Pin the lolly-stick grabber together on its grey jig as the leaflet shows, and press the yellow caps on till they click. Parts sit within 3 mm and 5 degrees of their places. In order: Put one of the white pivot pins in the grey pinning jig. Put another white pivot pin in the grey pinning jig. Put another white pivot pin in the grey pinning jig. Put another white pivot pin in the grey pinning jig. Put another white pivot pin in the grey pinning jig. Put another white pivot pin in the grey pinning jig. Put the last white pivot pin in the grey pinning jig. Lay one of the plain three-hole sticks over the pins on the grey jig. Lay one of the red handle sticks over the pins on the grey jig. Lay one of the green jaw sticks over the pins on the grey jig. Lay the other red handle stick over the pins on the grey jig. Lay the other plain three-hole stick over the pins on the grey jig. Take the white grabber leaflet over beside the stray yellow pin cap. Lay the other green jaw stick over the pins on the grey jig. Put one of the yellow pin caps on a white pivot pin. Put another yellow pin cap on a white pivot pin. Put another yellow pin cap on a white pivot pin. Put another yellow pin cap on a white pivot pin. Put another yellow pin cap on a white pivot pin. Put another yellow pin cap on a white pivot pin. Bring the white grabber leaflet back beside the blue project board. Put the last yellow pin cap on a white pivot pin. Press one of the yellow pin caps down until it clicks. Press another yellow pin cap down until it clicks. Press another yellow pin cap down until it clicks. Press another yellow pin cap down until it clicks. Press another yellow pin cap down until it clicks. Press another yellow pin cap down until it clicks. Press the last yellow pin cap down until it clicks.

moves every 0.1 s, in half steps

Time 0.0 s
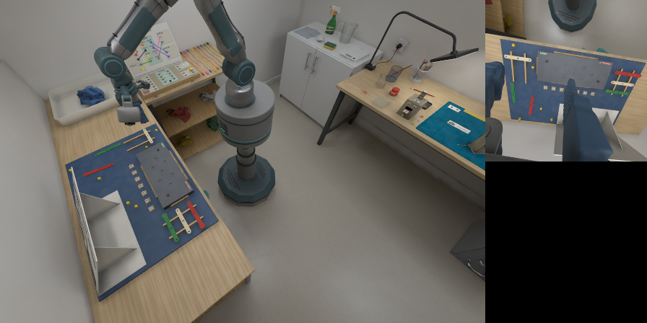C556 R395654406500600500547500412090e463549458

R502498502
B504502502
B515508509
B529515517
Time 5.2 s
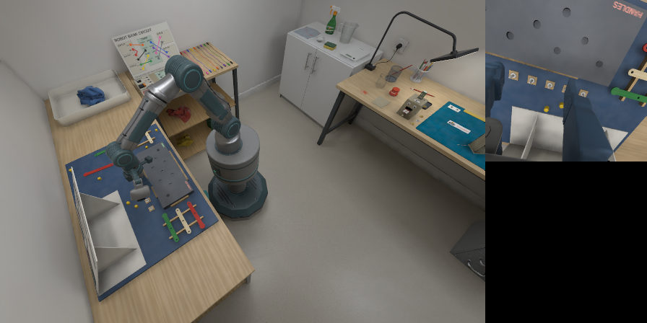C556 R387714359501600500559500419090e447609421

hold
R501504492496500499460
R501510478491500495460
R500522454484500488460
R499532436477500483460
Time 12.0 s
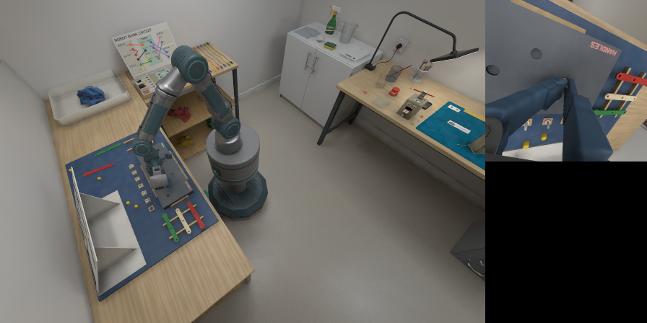C556 R406727366518595476556470423004e452605430

R502506500
R502504502
hold
R500498502
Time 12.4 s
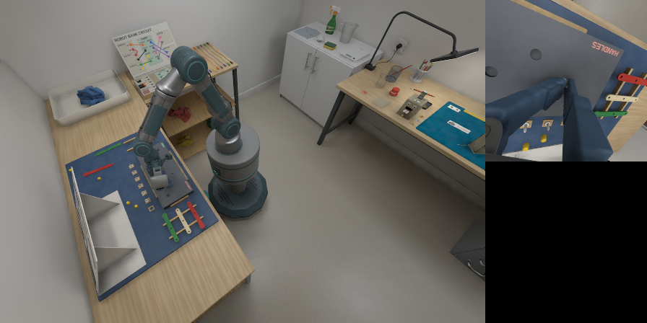C556 R406728366518595476556470423004e451606429

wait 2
R502498500500500500510
R502498500500500500507
hold
R500498502
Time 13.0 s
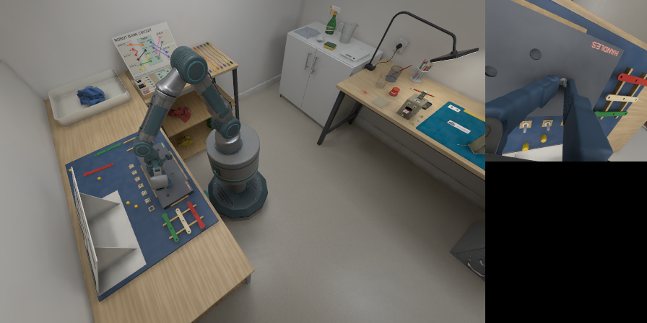C556 R406728366518595476556470423013e451606429

hold
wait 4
R502486502
R500474500
R498464498
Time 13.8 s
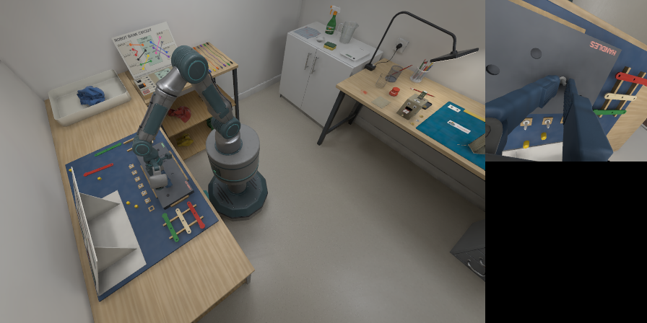C556 R406725366518595476556470423013e452605430

R489466493
R469476478
R444492461
R428506449
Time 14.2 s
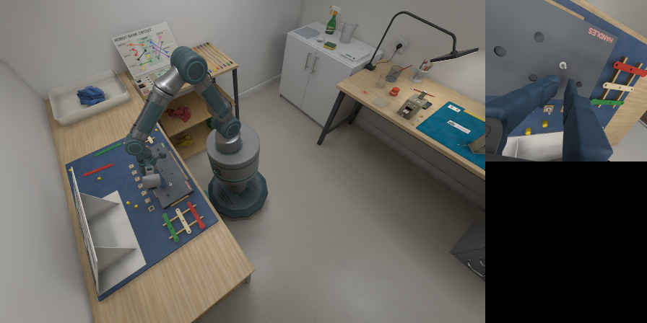C556 R402721363518595476556470423013e449606428

R424510446
R431512451
R440512458
R453512468
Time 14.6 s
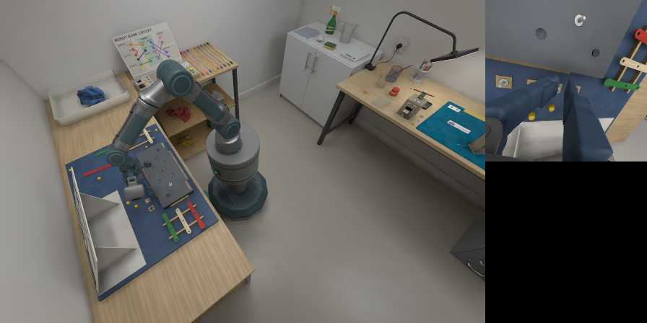C556 R385724352518595476556470423013e437613418

R464512477
R480512487
R491510493
R498504498
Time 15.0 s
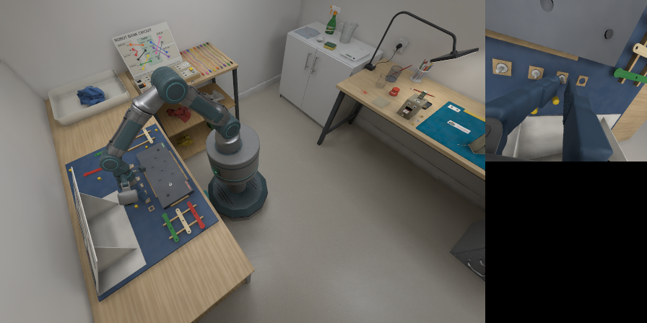C556 R380727348518595476556470423013e432616415

R500500500
hold
hold
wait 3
R502506498
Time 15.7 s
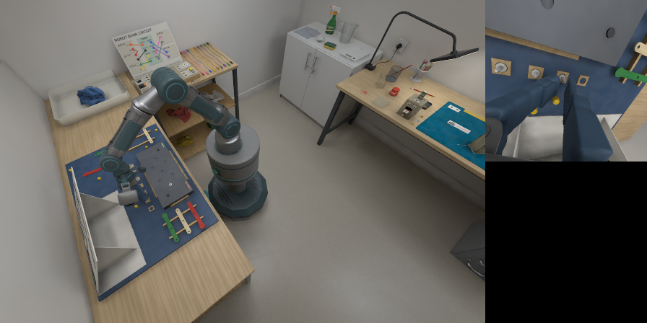C556 R380727348518595476556470423013e432617415

R503514494
R503520494
R503520495
R502518500
